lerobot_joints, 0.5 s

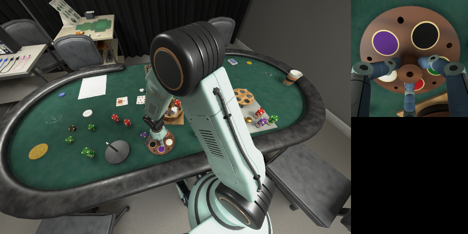R joints -20 28 124 -12 19 36, 346 134 794, 0 -2 -100, 100 -8 0, 31, tips 0 -23 145, 21 12 145, -20 12 145. Torso joints 241. Base. Camera 38 179 1477, 51 -25 -83, -44 -90 0
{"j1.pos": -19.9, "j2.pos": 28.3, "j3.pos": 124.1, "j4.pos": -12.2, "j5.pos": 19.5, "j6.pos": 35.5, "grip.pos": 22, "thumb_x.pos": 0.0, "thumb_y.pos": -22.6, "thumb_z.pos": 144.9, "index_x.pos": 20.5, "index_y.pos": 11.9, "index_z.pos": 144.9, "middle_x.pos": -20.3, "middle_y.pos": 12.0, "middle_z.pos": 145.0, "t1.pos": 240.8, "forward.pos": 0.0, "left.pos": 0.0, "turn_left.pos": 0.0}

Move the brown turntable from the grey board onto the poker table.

{"j1.pos": -20.0, "j2.pos": 28.7, "j3.pos": 124.0, "j4.pos": -12.6, "j5.pos": 19.3, "j6.pos": 36.0, "grip.pos": 29, "thumb_x.pos": 0.0, "thumb_y.pos": -28.2, "thumb_z.pos": 145.2, "index_x.pos": 24.3, "index_y.pos": 14.1, "index_z.pos": 145.1, "middle_x.pos": -25.2, "middle_y.pos": 15.1, "middle_z.pos": 145.3, "t1.pos": 240.8, "forward.pos": 0.1, "left.pos": -0.1, "turn_left.pos": 0.0}
